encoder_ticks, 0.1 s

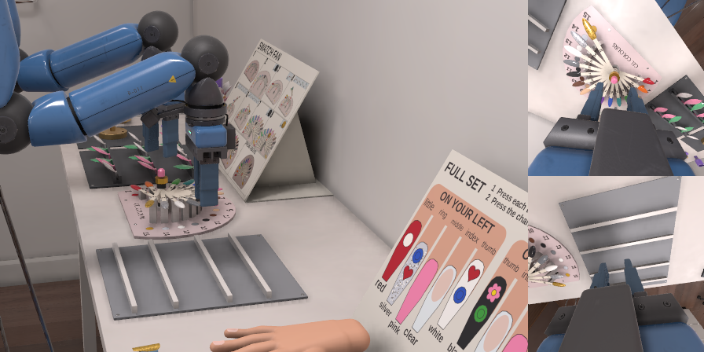R joints 3 1 111 0 -112 -3, 432 -235 123, 0 0 -100, 0 -100 0, 31. L joints -27 3 110 0 -113 -123, 404 50 126, 0 0 -100, -50 86 0, 45. Torso joints 761. Base. Camera 148 -1572 594, 26 92 -31, 96 -27 1
2084,2061,3317,2048,770,2012,31,1742,2082,3297,2049,766,650,45,761,0,0,2048

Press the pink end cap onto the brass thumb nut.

2083,2061,3317,2048,769,2013,31,1810,2070,3313,2050,762,603,45,761,0,0,2048
